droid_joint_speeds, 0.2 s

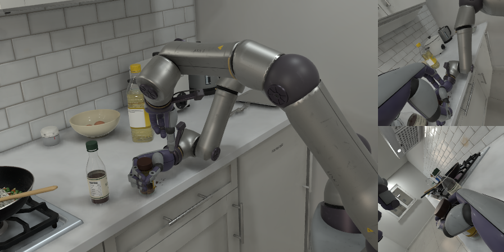R joints 7 41 118 -75 -61 99, 566 -57 977, -14 99 -10, 99 14 -1, 0, tips 15 47 134, 23 56 135, 6 56 135, -12 57 131. L joints -34 34 71 17 53 -47, 497 -82 1080, 0 -15 -99, -30 94 -14, 60, tips 16 -13 137, 26 -90 138, 5 -90 138, -11 -31 88. Camera 286 935 1505, 14 -92 -35, -99 -13 -7

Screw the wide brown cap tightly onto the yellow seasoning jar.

[0.02, 0.04, 0.03, 0.05, -0.03, -0.07, 1.00, 0.000, 0.000, 0.000, 0.000, 0.000, 0.000, 0.000, 0.000, 0.000, 0.000, 0.000, 0.000, -0.14, -0.05, 0.26, -0.55, -0.49, 0.97, 0.44, 0.000, 0.000, 0.000, 0.000, 0.000, 0.000, 0.000, 0.000, 0.000, 0.000, 0.000, 0.000]
